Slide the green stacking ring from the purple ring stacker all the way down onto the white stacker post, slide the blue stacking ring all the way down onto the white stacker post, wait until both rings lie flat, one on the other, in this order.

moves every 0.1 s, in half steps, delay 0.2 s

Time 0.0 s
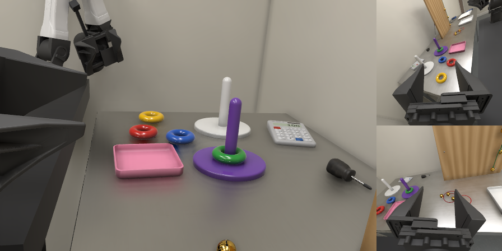C518 R477519320596517523519525405075 L453524492563513424424527441075

hold
R502504508496496502500
R512516537482482505500
R525540585457456513500
R532572628423430519500
R531598640389410515500
R532606630361394494500
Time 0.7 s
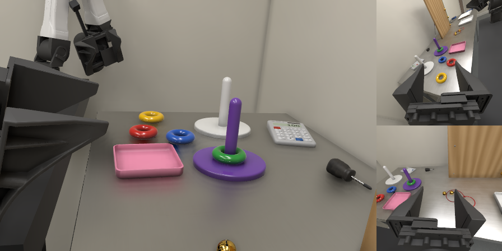C518 R481525334586531540541504409075 L453524492563513424424527441075

R547592611344380465500
R568558604342372433500
R589518613346362403500
R596486628355354385500
R593468643360348374500
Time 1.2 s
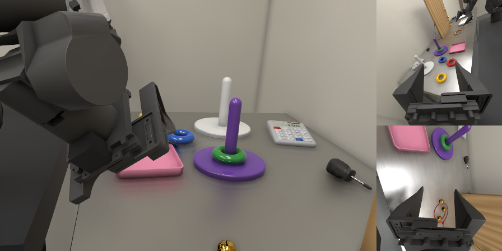C518 R494542362561564546562425522075 L453524492563513424424527441075

R581458645374358379500
R563450642395380392500
R541450622423410415500
R521464583453444445500
R509482542476472471500
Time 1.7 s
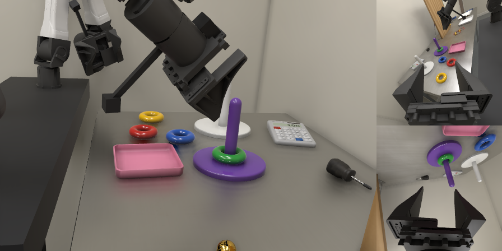C518 R512532394564553556442486580075 L453524492563513424424527441075

hold
R502496504
hold
R504500500
R504512502
R504530504500500500500
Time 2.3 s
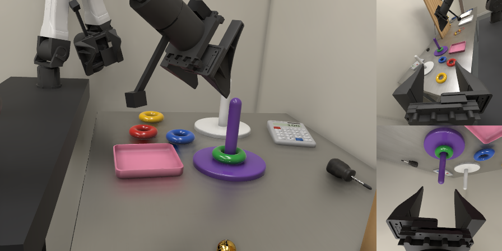C518 R513529399563552558431501573075 L453524492563513424424527441075

R507556510
R511576515
R513584519502500500500
R515582523
R518578527502498500500
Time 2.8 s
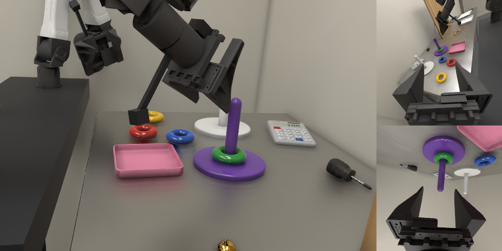C518 R514540401562552558431501573075 L453524492563513424424527441075

R522572527
R526562528
R530554530502500500500
R534544532
R534540530
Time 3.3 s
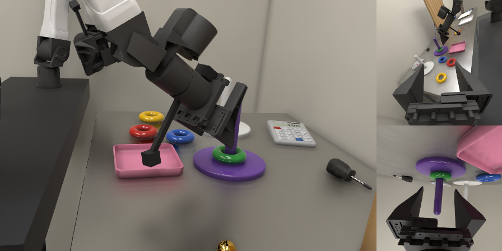C518 R519557408562551560430500572075 L453524492563513424424527441075

R534534528
R530530526
R525522523
R519516517
R513508509
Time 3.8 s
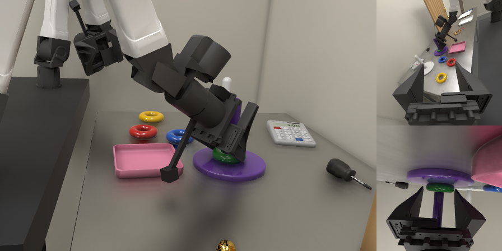C518 R526565414562551560430500572075 L453524492563513424424527441075

R506504504
hold
hold
R500504500500502502460
R500504500500502502460
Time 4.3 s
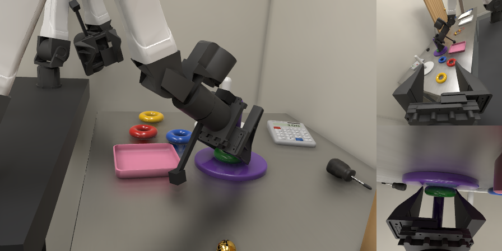C518 R528566416562550561430500571075 L453524492563513424424527441075

R500504498498502502462
hold
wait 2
R500486500
R500464502
R500434502500502500500
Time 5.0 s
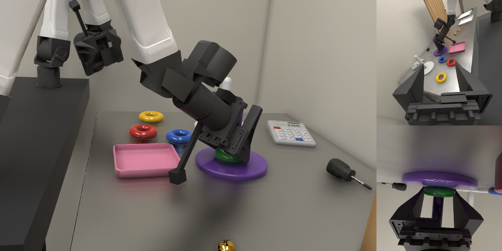C518 R528566416562551560430500572069 L453524492563513424424527441075

R500414500
R500402498
R500398498
R500396498
R500398502500500500500
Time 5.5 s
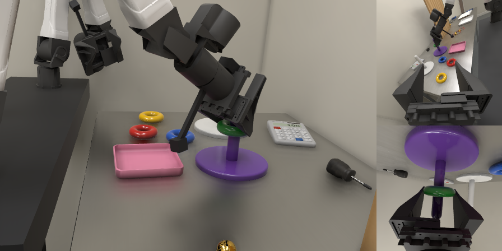C518 R528547416562551560431500572069 L453524492563513424424527441075

R499406524500498500500
R501422550500496502500
R501444580500490502500
R502466604500484500500
R499486618500478500500
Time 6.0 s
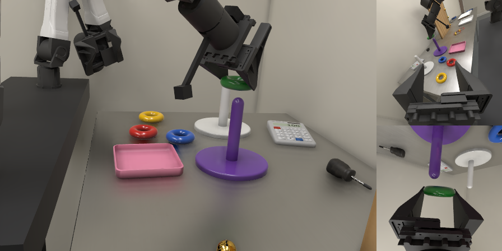C518 R529527424560551562428500569069 L453524492563513424424527441075

R495496623500474500500
R494504625500474500500
R496510626500474500500
R497520622500478500500
R497528616498480500500
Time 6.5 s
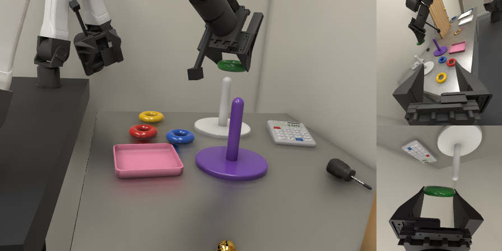C518 R529526453548550573416500555069 L453524492563513424424527441075

R497530590
R500526564498494502500
R500516534
hold
hold
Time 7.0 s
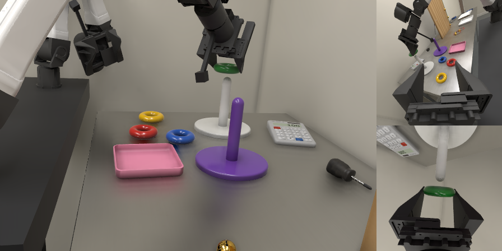C518 R529530472541550576412500547069 L453524492563513424424527441075

R500504500
R502506500
R504516498500500500500
R504530498
R504542498502498498500
R502550500
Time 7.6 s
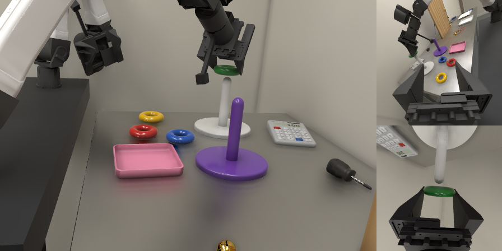C518 R529533472541550576412500547069 L453524492563513424424527441075

R502564500
R502578500
R500590500
R500594500
R500590500
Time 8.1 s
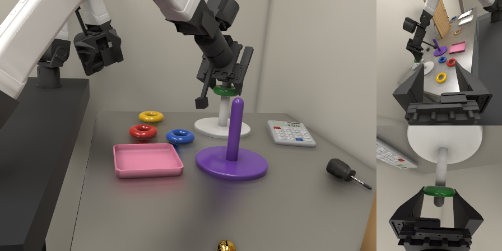C518 R529549472541549577412500547069 L453524492563513424424527441075

R500580502
R500560502
R502540502
R500522500
hold
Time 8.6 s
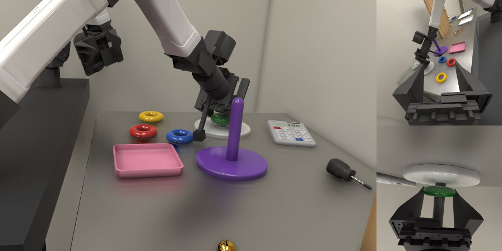C518 R530565472541549577412500547069 L453524492563513424424527441075

hold
R500504500
R500504500500498500510
hold
hold
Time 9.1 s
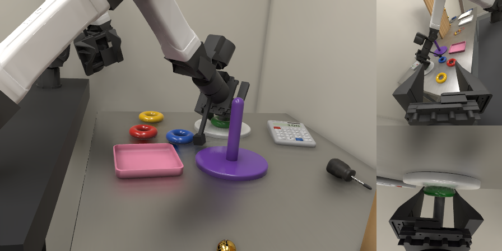C518 R530566472541549577412500547075 L453524492563513424424527441075

hold
R495492490
R489480479500500500500
R475462457500506500500
R465450444500512502500
R452454437498522504500
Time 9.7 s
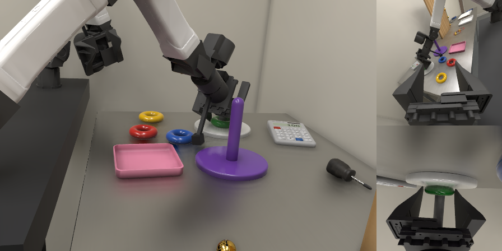C518 R527563468541550576412500548075 L453524492563513424424527441075

R444468439496530506500
R441484445494536508500
R441490453496536508500
R441498457496538508500
R442502461494536508500
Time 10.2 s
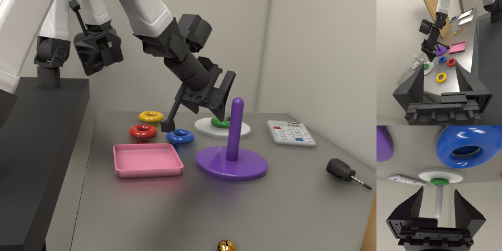C518 R515557455554555564425497566075 L453524492563513424424527441075

R440506462494536508500
R438508464494536508500
R431514460494536508500
R429516460494534508500
R440514466494528506500
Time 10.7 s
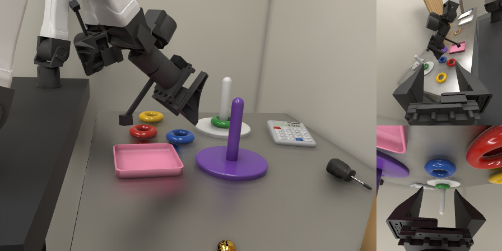C518 R500558446565561544447495585075 L453524492563513424424527441075

R455510477496520502500
R475506487
R490504493500504500500
hold
hold
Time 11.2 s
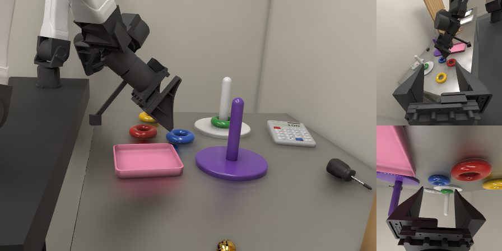C518 R491561442569564533459496591075 L453524492563513424424527441075

R508508508
R517520513502500500500
R531532518
R539538520504500502500
R541534520
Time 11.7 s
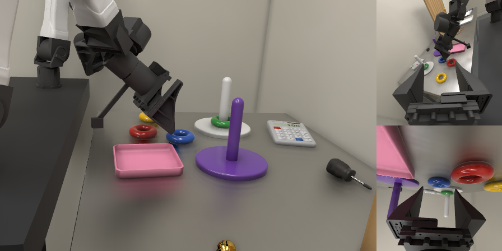C518 R493564443569564533460496591075 L453524492563513424424527441075

R537526518502500500500
R531518514
R523514511
R512508507
R506504504
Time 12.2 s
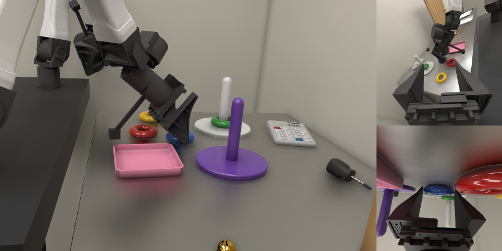C518 R501570446569564534460495592075 L453524492563513424424527441075

hold
hold
R502502504500498500460
R502502504500498500460
R502502504502500500460
R502502502502500500490
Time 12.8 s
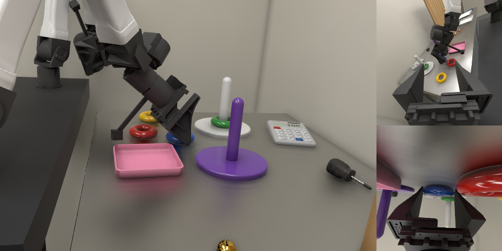C518 R502570446569564534460495591069 L453524492563513424424527441075

R500502500500500500490
R500502500500500500490
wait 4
R500486502
R502466502
R508434508500498500500
R515408517502494498500
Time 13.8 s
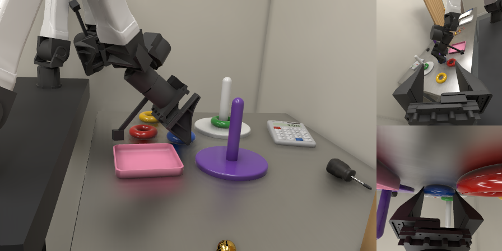C518 R502569447569564534460495591069 L453524492563513424424527441075

R526396526502488498500
R536394534500482498500
R547402541500478498500
R553410547500476496500
R559420555500474496500
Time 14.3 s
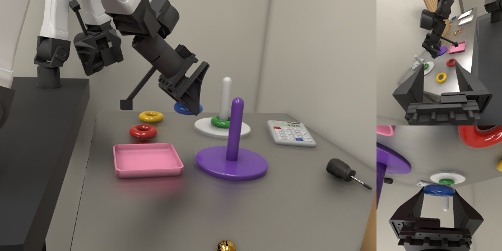C518 R508548452567563540452495588069 L453524492563513424424527441075

R566432560498476496500
R570450566498478498500
R570468564498480498500
R557488553500486500500
R540500536500492500500
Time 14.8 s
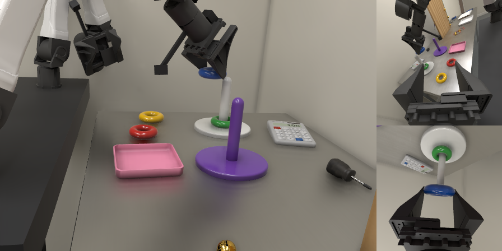C518 R523532466561560552437497578069 L453524492563513424424527441075

R521506517
hold
R502504502
hold
hold
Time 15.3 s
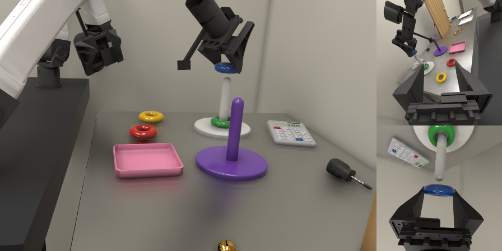C518 R530530472559560555433497574069 L453524492563513424424527441075

R502512498
R502524498500498498500
R502540498
R500550498
R502554500
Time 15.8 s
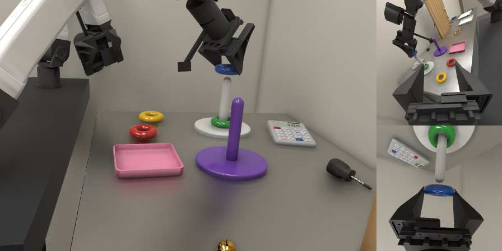C518 R530534472559560555433497574069 L453524492563513424424527441075

R502564500
R500578500
R498586500
R498582502
R500572502
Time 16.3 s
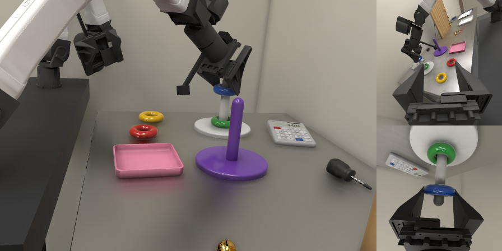C518 R530549471559560555433497574069 L453524492563513424424527441075

R502554502
R502536500
R502520500
R500510500
hold
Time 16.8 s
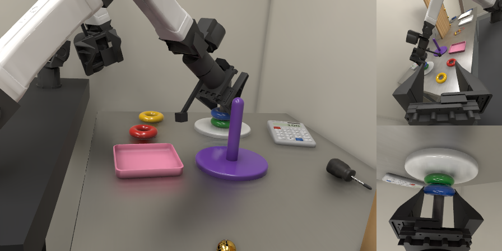C518 R530561472559559555433497574069 L453524492563513424424527441075

hold
R498510498498500502510
hold
hold
hold
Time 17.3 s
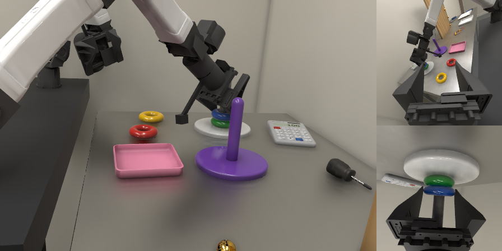C518 R530562472559559555433497574075 L453524492563513424424527441075

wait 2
R492494492
R481482485500500500500
R464462470
R451444459502502500500
R443434451
R441428447500502500500
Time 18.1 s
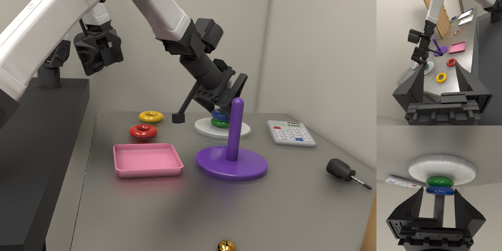C518 R525558468559560555433498574075 L453524492563513424424527441075

R443424449
R449426455
R460442464
R472460476
R485478487
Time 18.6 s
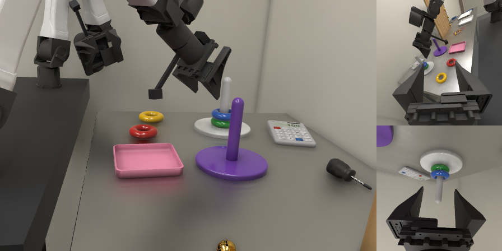C518 R513541458559559555433497574075 L453524492563513424424527441075

hold
R498498496
hold
hold
hold
